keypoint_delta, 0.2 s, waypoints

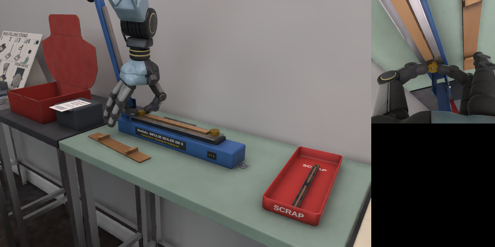R -142 311 930, -5 99 9, -89 0 -46, 18, tips 0 -23 158, 30 102 174, 0 19 160, -30 101 173. Base. Camera 382, 0 35 94, 100 0 0

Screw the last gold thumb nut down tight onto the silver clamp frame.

R500499500488500494513500506t500502499i500503499m500497499r500502499 B500500500
